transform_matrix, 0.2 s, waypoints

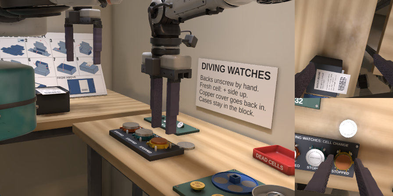R 391 -210 66, 1 -1 -100, -31 -95 0, 46. L 526 234 180, 0 0 -100, 0 -100 0, 128. Base. Camera -191 -619 277, 77 61 -20, 62 -78 3
right matrix: 0.950 -0.311 0.013 0.391 -0.311 -0.950 -0.007 -0.210 0.014 0.002 -1.000 0.066; gripper: 0.046
left matrix: 1.000 0.002 -0.001 0.526 0.002 -1.000 -0.001 0.234 -0.001 0.001 -1.000 0.180; gripper: 0.128
base: 0.000 0.000 0.000

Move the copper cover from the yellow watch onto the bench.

right matrix: 0.950 -0.312 0.003 0.382 -0.312 -0.950 -0.005 -0.207 0.004 0.004 -1.000 0.058
